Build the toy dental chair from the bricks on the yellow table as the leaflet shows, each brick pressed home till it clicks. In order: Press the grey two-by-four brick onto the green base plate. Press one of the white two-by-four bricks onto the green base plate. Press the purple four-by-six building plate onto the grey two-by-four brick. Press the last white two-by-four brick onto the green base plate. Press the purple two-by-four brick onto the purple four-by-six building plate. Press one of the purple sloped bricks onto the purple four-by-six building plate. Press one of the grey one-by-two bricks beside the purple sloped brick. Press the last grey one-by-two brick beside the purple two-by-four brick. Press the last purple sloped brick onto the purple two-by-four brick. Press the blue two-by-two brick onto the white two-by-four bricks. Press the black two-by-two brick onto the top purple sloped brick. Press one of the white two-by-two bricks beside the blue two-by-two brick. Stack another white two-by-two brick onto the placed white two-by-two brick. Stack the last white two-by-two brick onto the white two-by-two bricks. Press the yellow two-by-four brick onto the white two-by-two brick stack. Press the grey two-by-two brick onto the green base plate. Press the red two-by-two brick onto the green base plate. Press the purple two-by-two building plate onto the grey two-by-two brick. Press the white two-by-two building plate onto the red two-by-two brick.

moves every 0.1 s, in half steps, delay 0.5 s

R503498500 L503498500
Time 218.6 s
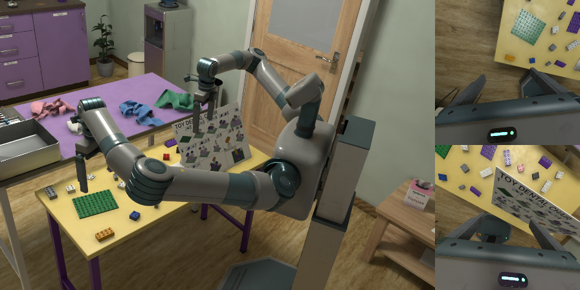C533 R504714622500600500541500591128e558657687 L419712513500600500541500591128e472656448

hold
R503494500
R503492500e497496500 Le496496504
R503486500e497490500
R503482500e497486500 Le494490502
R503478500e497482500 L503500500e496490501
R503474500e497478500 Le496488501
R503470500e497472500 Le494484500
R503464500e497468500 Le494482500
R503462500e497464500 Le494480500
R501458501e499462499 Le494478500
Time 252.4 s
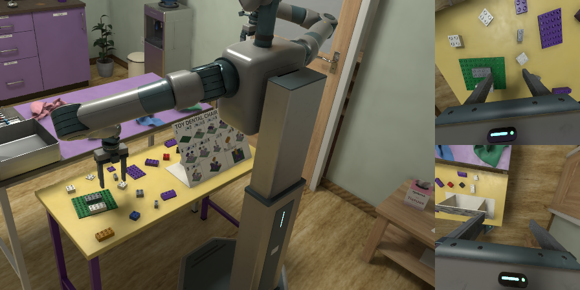C533 R557670725500600500572500569128e640619720 L415767580500600500580500560085e405653507

L539526599501490501500
L530522573501492501500
L519514542
L510508520
hold
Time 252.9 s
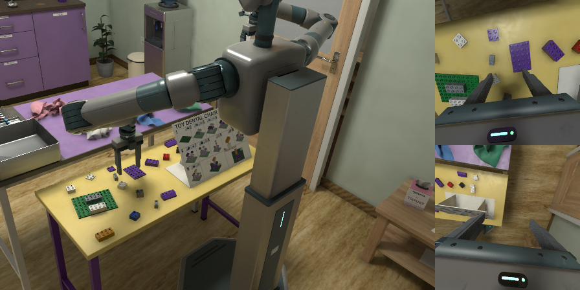C533 R557670725500600500572500569128e640619720 L426769608500600499573500568085e402663533

hold
hold
hold
L500498497
L499498496
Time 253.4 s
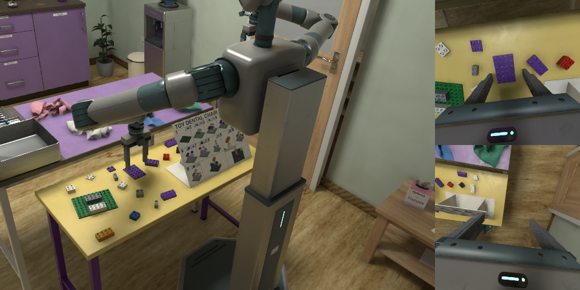C533 R557670725500600500572500569128e640619720 L431773621500600500570501572085e404670548

hold
L499498496
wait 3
L493516495
L488534495
L489544494
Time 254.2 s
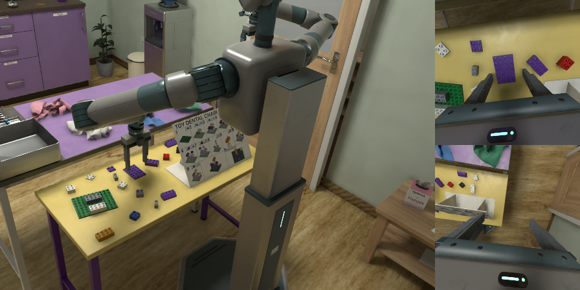C533 R557670725500600500572500569128e640619720 L431773621500600500570500572085e404670548

L493538495
L497524497
hold
hold
L500500497
hold
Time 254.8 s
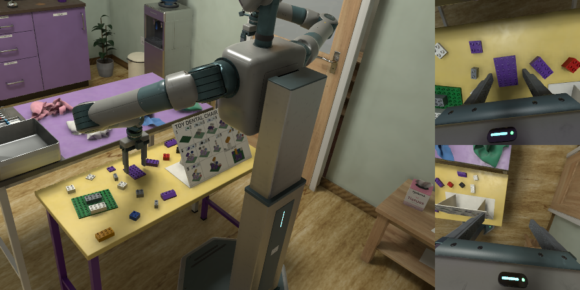C533 R557670725500600500572500569128e640619720 L429779620500600500570500572085e405672548

hold
L500498497500498500460
L501498499500498500460
L501498499500500500460
L500500500501500499490
L499492499501502499490
L499480496500502500490
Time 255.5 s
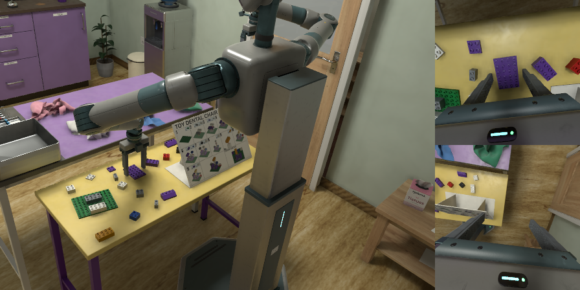C533 R557670725500600500572500569128e640619720 L429781620500600500570500572085e406674548

L494462487500510500500
L485446471500524500500e480456475
L470440449500546500500e476440455
L458444425500568500500e476432433
L447456408499582499500e481434418
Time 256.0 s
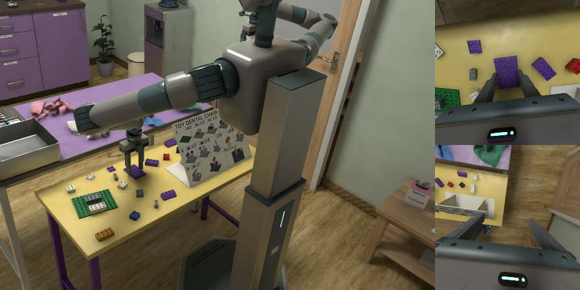C533 R557670725500600500572500569128e640619720 L429781620500600500570500572057e406674548

L442472399499592499500e488440411
L441482395499596499500e494444412
L438488394500598500500e499448415
L440492393500598500500
L437494393500598500500
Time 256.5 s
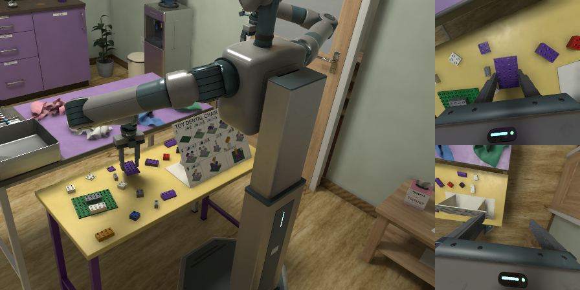C533 R557670725500600500572500569128e640619720 L423770611500600500587500549057e402664541

L440500393499598501500
L440510396500596500500
L445518402501590501500
L450524413501578501500
L462524433501562501500e509488471
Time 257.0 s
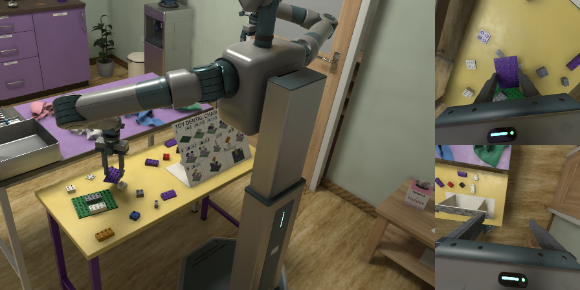C533 R557670725500600500572500569128e640619720 L411767589501600500598499481057e401652521

L473518452499544501500
L485510471499528501500
L492504485
hold
L500500497500502500500
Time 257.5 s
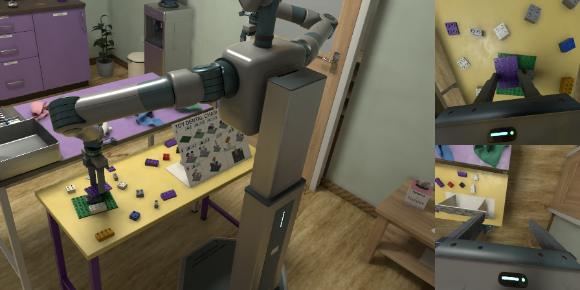C533 R557669724500600500572500569128e640619720 L398770569500600500566500425057e404647506

L501498499
hold
L501500499
L500508500500502500500
L499516501500504500500
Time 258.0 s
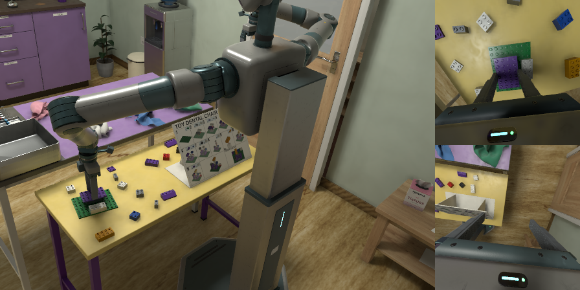C533 R557670724500600500572500569128e640619720 L395772564500600500553500415057e405646504

L497510500
L497498497
L500500497
L503502500
L501500504
L501500507
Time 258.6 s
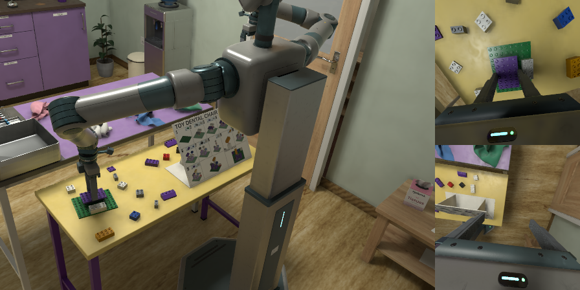C533 R557670724500600500572500569128e640619720 L395774565500600500552499415057e404646505

L499500501
L498500494
L502498493
L509498498
L505498503
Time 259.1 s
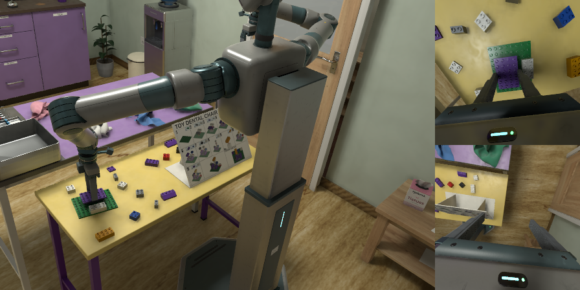C533 R557670724500600500572500569128e640619720 L395774565500600500552500414057e404646505

L497500505
L496508501
L499518499
L502526496
L502534496
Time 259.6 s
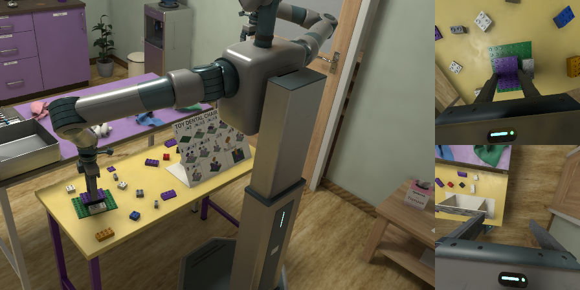C533 R557670724500600500572500569128e640619720 L395774565500600500552500414057e404647505

L502530496
L502528496
L502516496
L502502496
L502500496
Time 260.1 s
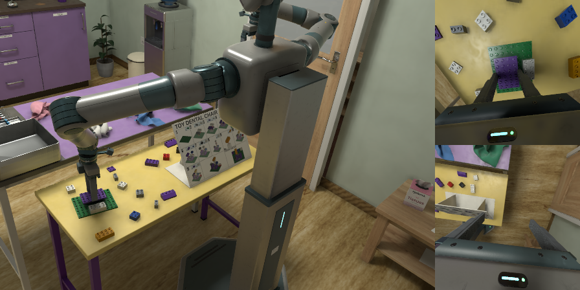C533 R557670725500600500572500569128e640619720 L395775565500600500552500414057e404647506

hold
hold
hold
hold
hold
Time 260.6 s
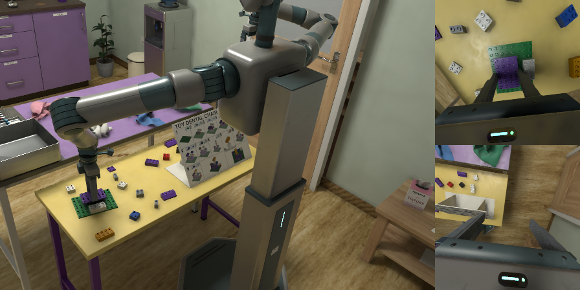C533 R557670725500600500572500569128e640619720 L395775565500600500551500414057e404648506

L503500497501500499515
hold
hold
hold
L501492501
L501478501
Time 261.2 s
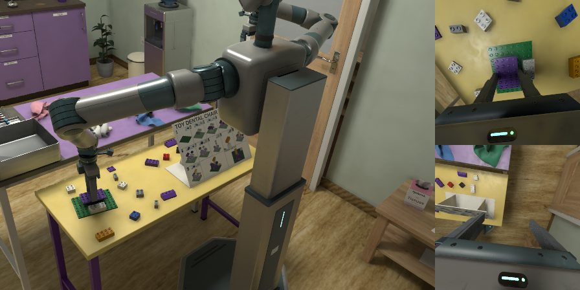C533 R557669725500600500572500569128e640619720 L395775565500600500552500414057e404647505

L511466512500504500500
L525460528500510500500
L546464552500516500480e487490530
L568472579500524500500
L583482597500530500500
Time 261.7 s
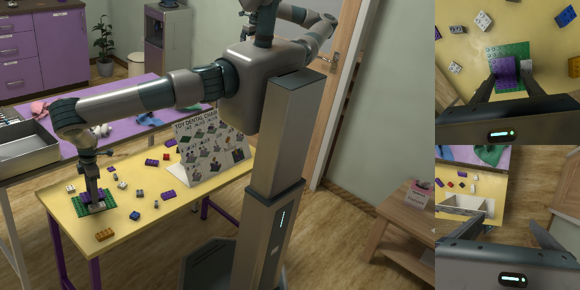C533 R557670724500600500572500569128e640619720 L395775565500600500552500414072e405647505

L591490609500534500500
L595496610500534500500
L595500610500534500500e482530621
L595502610500536500500e487530630
L595502610500536500500e492528633
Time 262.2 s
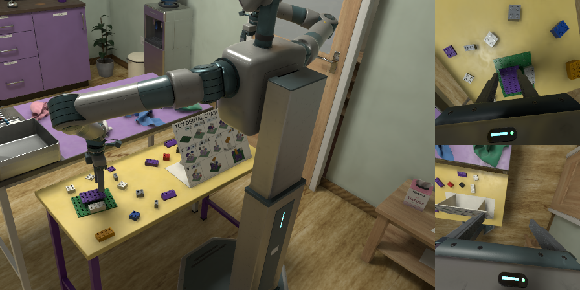C533 R557669724500600500572500569128e640619720 L403768575500600501542500409052e403645507

L595502610500536500500e499528635
L595502610501534499500
L595502610501534499500
L595502610500534500500
L595502610501534501500
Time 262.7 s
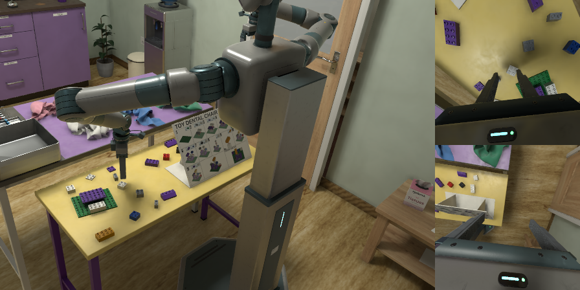C533 R557670725500600500572500569128e640619720 L423768598500600500518500402052e399651530

L595502610501536501500e540520641
L595502610501534499500e547516637
L595500610501534499500
L594500609501534499500
L594500609500536500500
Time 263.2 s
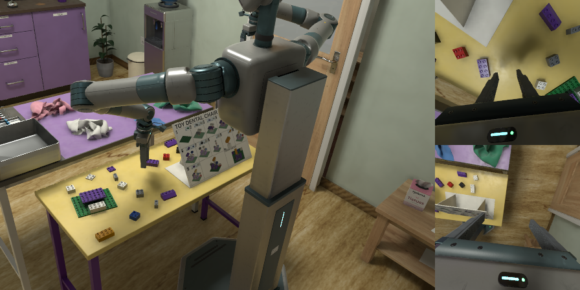C533 R557670725500600500572500569128e640619720 L443768622500600500493500400052e401657558

L594502609501536501500
L595502610503534500500
L594504609503534500500
L594504609501534499500e594508606
L590510605501534499500
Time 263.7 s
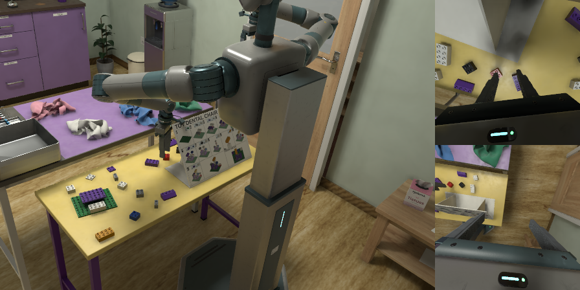C533 R557670725500600500572500569128e640619720 L463769645500600500468500405052e411661587

L583520597503532500500
L570526579503526500500
L552522558503518500500
L529512536503510500500
L515506516
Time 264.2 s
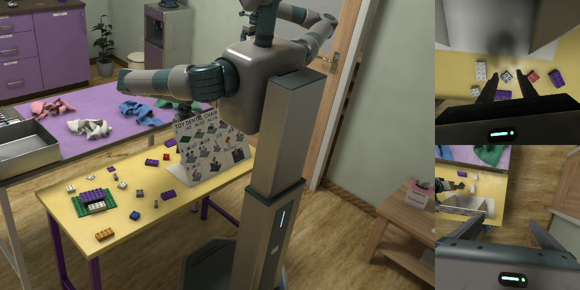C533 R557670725500600500572500569128e640619720 L483770669500600499445500417052e429664611

hold
hold
hold
hold
L497510497500502500500
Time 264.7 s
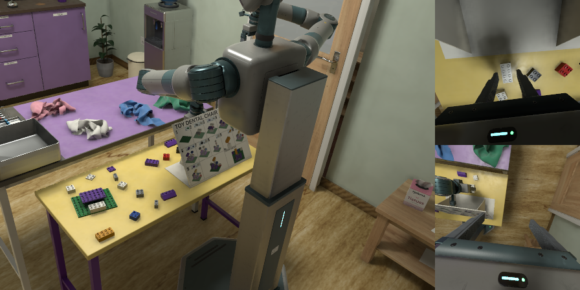C533 R557670725500600500572500569128e640619720 L495775683500600500432500426052e446668624

L496524498
L496532498
L499528499
L499518499
hold
L500502497
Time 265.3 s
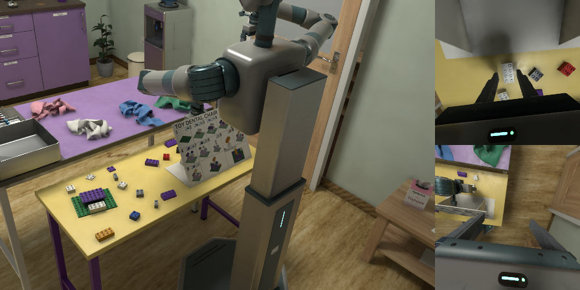C533 R557670725500600500572500569128e640619720 L495776684500600500432500427052e447669625

hold
hold
hold
L500498497500500500460
L500498497500500500460
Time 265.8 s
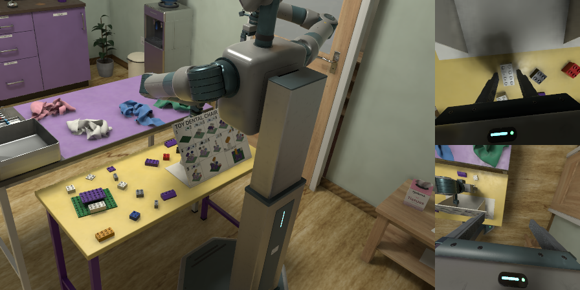C533 R557670725500600500572500569128e640619720 L495781684500600500432500427052e449672624

L500498497500500500460
hold
L500490497
L499478496
L485460486500496500500
L465442470500490500500e449458484
L441436448500484500500e424450466
L422442427500478500500e407454443
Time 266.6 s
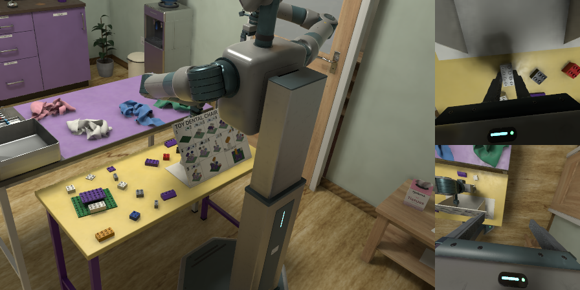C533 R557670725500600500572500569128e640619720 L495781684500600500432500427031e449673624

L408458411499472499500e402466426
L402474402499468499500e405476414
L400488399499468499500e411482405
L401492395497468500500
L402494392497468500500
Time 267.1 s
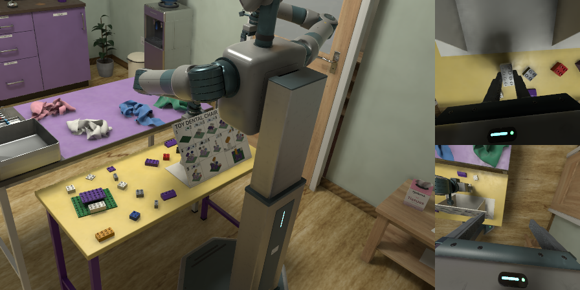C533 R557670725500600500572500569128e640619720 L490773680500600501435500424031e441666622

L405496390499468501500
L406496388500468500500
L409496386500468500500
L411496384500468500500e446482376
L415496383500468500500e454478375
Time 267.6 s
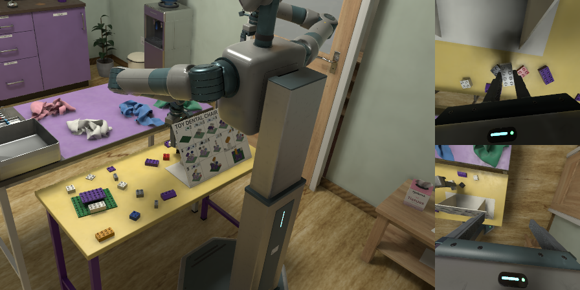C533 R557670725500600500572500569128e640619720 L470767661500600501453501412031e420660603

L416494382500466500500
L418494380497466500500
L421494378497468500500
L424496378500468500500
L427496375500468500500
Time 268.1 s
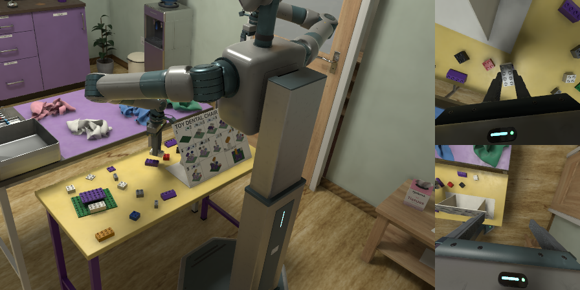C533 R557670725500600500572500569128e640619720 L450767638500600501475501403031e406658577

L428496374500468500500
L431494371500468500500e505468370
L435494370500468500500e512466372
L437494369499466501500e519468374
L440496369497466500500
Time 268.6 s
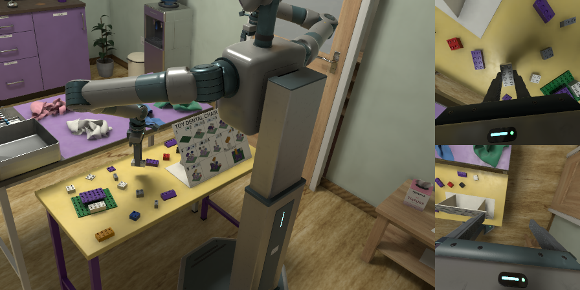C533 R557670725500600500572500569128e640619720 L432766613500600500499500400031e399653549

L441498368499468501500
L444502368500468500500
L448512372500470500500
L456526384500474500500
L469534407499478501500
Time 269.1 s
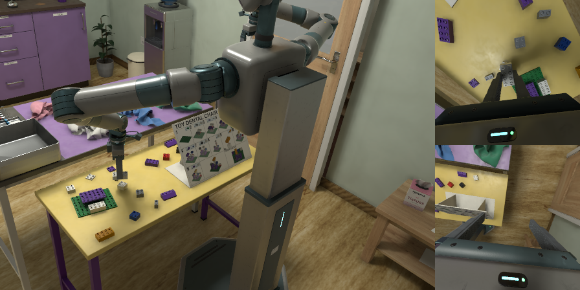C533 R557670725500600500572500569128e640619720 L417765586500600501523500403031e400647519

L478534436499486501500
L489526464499492501500
L495514483
L499506493
hold
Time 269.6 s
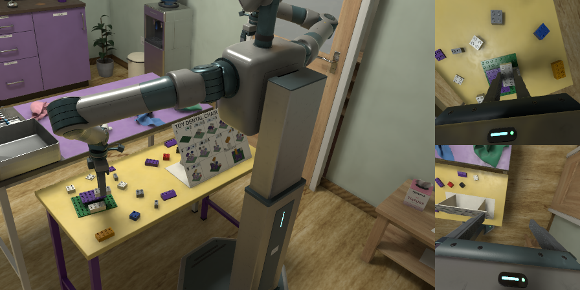C533 R557669724500600500572500569128e640619720 L406767559501600500544500410031e408643496

hold
hold
hold
hold
L501498501
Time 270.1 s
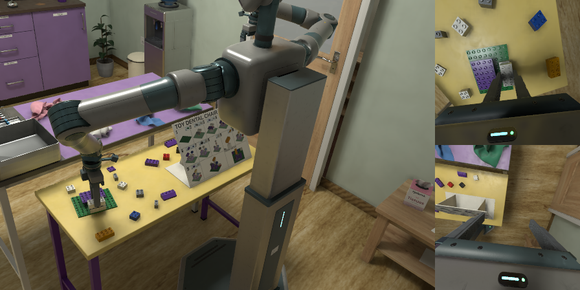C533 R557670725500600500572500569128e640619720 L403772551500600500550500414031e409643492

L503498503
hold
L503498500
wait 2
L500508503
L498516507
L498512507
L499500501
